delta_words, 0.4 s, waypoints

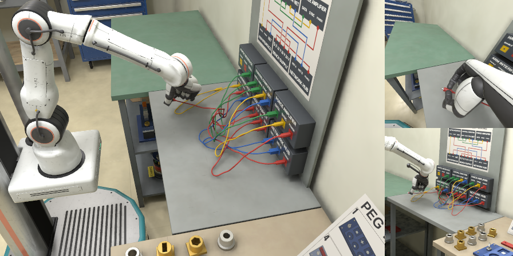R -100 717 1083, -35 92 19, 52 2 85, 0, tips 24 53 155, 26 78 157, 9 64 89, -14 61 79, -31 60 72. Base. Camera 775, -2 62 78, 100 3 0

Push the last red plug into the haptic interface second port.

R right 38 up 7 away 46 cw 17 tipright 1 open 1t504524487i505478486m500500500r500500500l501499500
